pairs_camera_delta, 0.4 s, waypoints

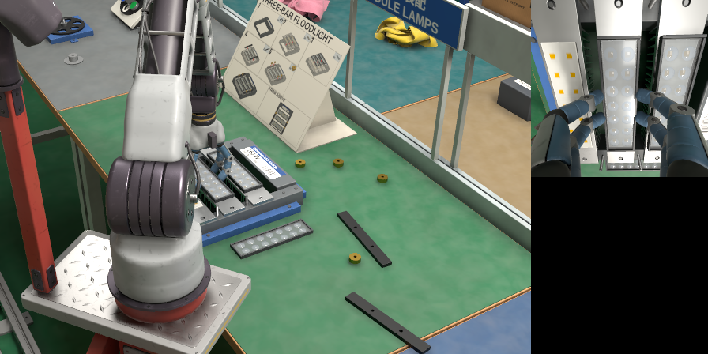R -139 -3 1905, 0 83 56, 85 -29 43, 43, tips 19 -29 146, 18 31 145, -18 30 146, -18 -29 146. Base. Camera 1128, 0 -83 -56

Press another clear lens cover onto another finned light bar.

position x=+0 y=-2 z=+0 rotation rx=-0.1 ry=+0.0 rz=+0.0 grip=+1 thumb thumb_x=+0 thumb_y=-1 thumb_z=+0 index index_x=+0 index_y=+1 index_z=+0 middle middle_x=+0 middle_y=+1 middle_z=+0 ring ring_x=+0 ring_y=-1 ring_z=+0 | base forward=+0 left=+0 turn_left=+0.0
